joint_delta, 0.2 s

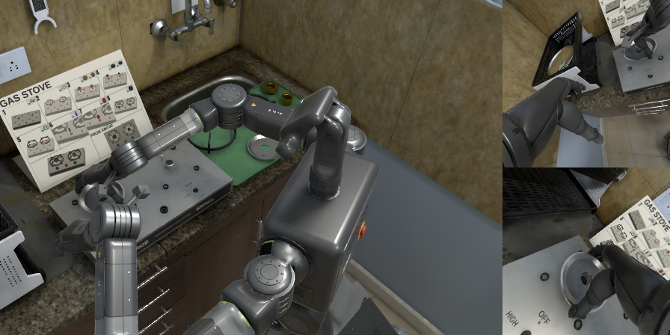R joints 92 4 -95 71 55 -68 71, 597 70 931, 3 0 -100, 100 9 3, 96, tips 15 -20 118, 21 113 120, 4 115 121, -12 111 119, -28 105 102. L joints 90 75 -54 127 81 -93 48, 395 309 1112, 0 0 -100, -100 0 0, 96, tips 15 12 123, 21 -106 124, 4 -106 125, -13 -107 122, -28 -104 102. Torso joints 281. Base. Camera -129 724 2039, 27 -63 -72, -89 -45 6

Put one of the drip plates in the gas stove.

R498500499499498502502500t498506502i499493503m500495501r500497501l500500500 L499501499500499501500500 B500500500
